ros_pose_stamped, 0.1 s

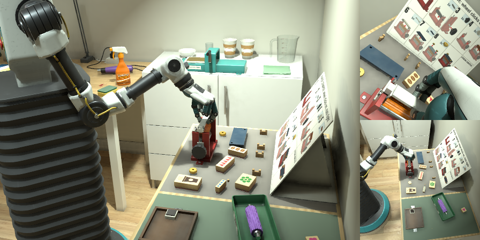R 493 -291 131, 0 -1 -100, 76 -65 0, 15, tips 15 32 124, 24 62 125, 6 62 125, -10 43 56, -22 42 51. Base. Camera -116 -1439 728, 37 83 -42, 90 -43 -4
pose: {position: {x: 0.4927, y: -0.2913, z: 0.1312}, orientation: {x: 0.907, y: 0.420, z: -0.002, w: 0.004}}
gripper: {position: 0.0154}
thumb: {thumb_x: 0.0148, thumb_y: 0.0317, thumb_z: 0.1236}
index: {index_x: 0.0240, index_y: 0.0621, index_z: 0.1254}
middle: {middle_x: 0.0064, middle_y: 0.0620, middle_z: 0.1251}
ring: {ring_x: -0.0100, ring_y: 0.0433, ring_z: 0.0557}
little: {little_x: -0.0219, little_y: 0.0419, little_z: 0.0510}
base: {forward: 0.0000, left: 0.0000, turn_left: 0.000}

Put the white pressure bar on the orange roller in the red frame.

pose: {position: {x: 0.4925, y: -0.2913, z: 0.1245}, orientation: {x: 0.908, y: 0.420, z: -0.002, w: 0.004}}
gripper: {position: 0.0007}
thumb: {thumb_x: 0.0155, thumb_y: 0.0447, thumb_z: 0.1199}
index: {index_x: 0.0225, index_y: 0.0573, index_z: 0.1235}
middle: {middle_x: 0.0060, middle_y: 0.0551, middle_z: 0.1222}
ring: {ring_x: -0.0101, ring_y: 0.0436, ring_z: 0.0554}
little: {little_x: -0.0215, little_y: 0.0419, little_z: 0.0511}
base: {forward: -0.0001, left: -0.0001, turn_left: 0.001}
